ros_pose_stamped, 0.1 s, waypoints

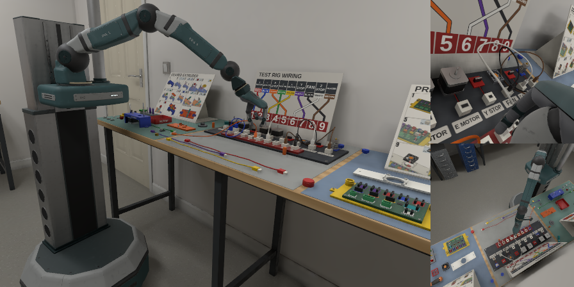R 660 422 85, -8 15 -99, 94 34 -3, 12, tips 15 28 124, 15 66 126, 6 43 74. Base. Camera 1158 -530 297, -57 77 -27, 80 60 3
pose: {position: {x: 0.6602, y: 0.4215, z: 0.0852}, orientation: {x: -0.572, y: -0.816, z: -0.037, w: 0.077}}
gripper: {position: 0.0119}
thumb: {thumb_x: 0.0153, thumb_y: 0.0279, thumb_z: 0.1243}
index: {index_x: 0.0154, index_y: 0.0662, index_z: 0.1258}
middle: {middle_x: 0.0064, middle_y: 0.0435, middle_z: 0.0740}
base: {forward: 0.0000, left: 0.0000, turn_left: 0.000}

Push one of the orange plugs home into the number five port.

pose: {position: {x: 0.6561, y: 0.4276, z: 0.0468}, orientation: {x: -0.576, y: -0.812, z: -0.041, w: 0.081}}
gripper: {position: 0.0122}
thumb: {thumb_x: 0.0147, thumb_y: 0.0280, thumb_z: 0.1245}
index: {index_x: 0.0157, index_y: 0.0659, index_z: 0.1258}
middle: {middle_x: 0.0064, middle_y: 0.0436, middle_z: 0.0738}
base: {forward: 0.0003, left: 0.0000, turn_left: -0.001}
